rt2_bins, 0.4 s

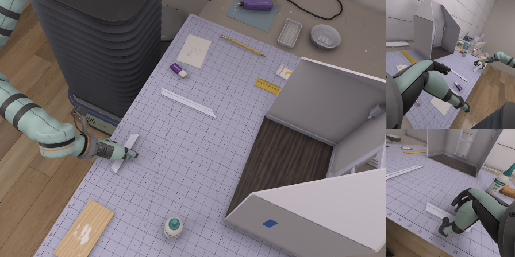R 352 -454 27, -1 48 -88, 100 2 0, 22, tips 14 15 90, 14 63 91, 5 37 63. L 337 48 203, -46 -72 -51, -86 51 5, 81, tips 13 10 103, 18 -89 104, 3 -89 105. Camera 595 -707 834, -11 44 -89, 90 42 10

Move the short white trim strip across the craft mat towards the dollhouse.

0 128 128 108 128 128 128 184 128 128 128 128 128 128 128 128 128 128 128 128 128 128 128 0 128 128 128 128 128 128 128 128 128
